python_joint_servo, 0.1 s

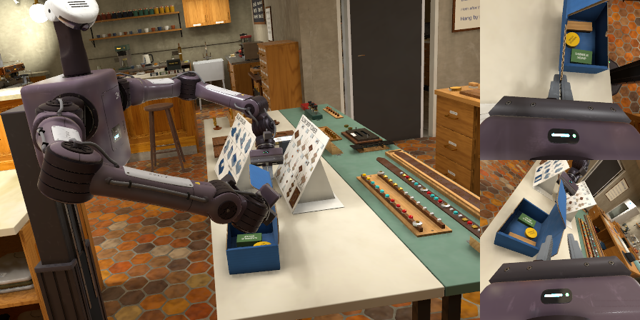R joints 78 69 -104 94 -11 48 12, 526 -178 235, 17 93 -32, 72 10 68, 30. L joints 84 48 -101 80 -54 29 37, 548 172 150, -1 -58 -81, -100 -1 2, 2. Torso joints 860. Base. Camera 525 -1221 687, -4 95 -30, 99 1 -11
right.servo_j([1.363, 1.201, -1.817, 1.634, -0.197, 0.837, 0.202])
right.gripper.move(0.030)
left.servo_j([1.458, 0.846, -1.761, 1.392, -0.940, 0.501, 0.647])
left.gripper.move(0.002)
torso.move(0.860)
base.move(0.000, 0.000, 0.000)

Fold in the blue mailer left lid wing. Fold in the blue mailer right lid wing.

right.servo_j([1.510, 1.173, -1.847, 1.639, -0.499, 0.686, 0.315])
left.servo_j([1.458, 0.844, -1.761, 1.388, -0.940, 0.506, 0.645])
left.gripper.move(0.000)
